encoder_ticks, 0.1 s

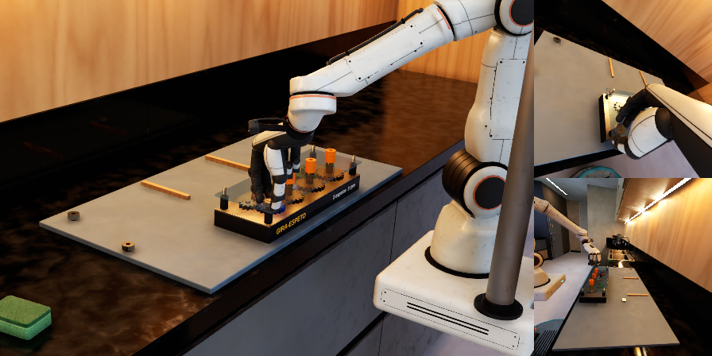R joints -44 -8 129 -62 70 81, 438 191 113, -2 -1 -100, 83 -56 -1, 29, tips 21 41 176, 34 92 178, 9 92 178, -14 57 94, -30 55 85. Torso joints 526. Base. Camera -362 1471 736, 50 -79 -36, -83 -55 5
1549,1952,3519,1343,2841,2965,29,21,41,176,34,92,178,9,92,178,-14,57,94,-30,55,85,526,0,0,2048

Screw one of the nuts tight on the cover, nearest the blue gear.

1608,1857,3605,1414,2609,2781,20,21,46,176,34,88,178,9,87,178,-14,57,94,-30,56,84,526,0,0,2048
